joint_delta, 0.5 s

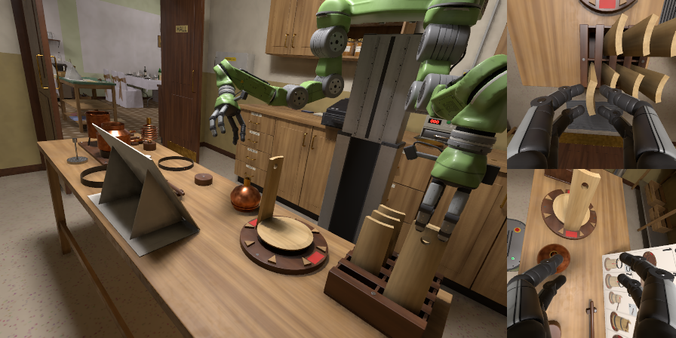R joints 26 -14 71 51 84 -127 23, 542 -249 273, 32 53 -78, 93 0 38, 83, tips 18 -50 147, 18 50 147, -18 50 147, -18 -50 147. L joints 20 13 71 16 43 -120 21, 581 373 251, 6 -1 -100, -100 0 -6, 21, tips 18 18 146, 18 -18 146, -18 -18 147, -18 18 146. Torso joints 783. Base. Camera 1134 391 484, -71 -61 -35, -68 72 11

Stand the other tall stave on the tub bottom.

Rt500499501i500500500m500500500r500500500 L498491490511486519490501t500500500i500500500m500500500r500500500 B500500500
